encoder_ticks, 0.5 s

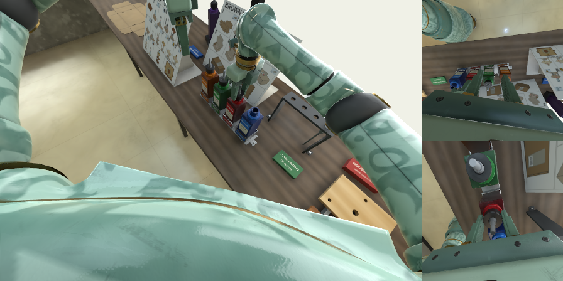R joints 74 4 -65 74 110 -131 -120, 512 0 177, 0 0 -100, 75 -66 0, 37. L joints 104 36 -81 93 143 -129 44, 499 179 333, 0 0 -100, 87 49 0, 40. Torso joints 353. Base. Camera 121 14 567, 42 10 -90, 22 -97 0
2894,2092,1306,2886,3295,555,685,37,3227,2457,1129,3103,3677,579,2547,40,353,0,0,2048

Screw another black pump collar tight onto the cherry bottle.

2946,2109,1223,2881,3315,647,1356,32,3227,2457,1129,3103,3677,579,2547,40,353,0,0,2048
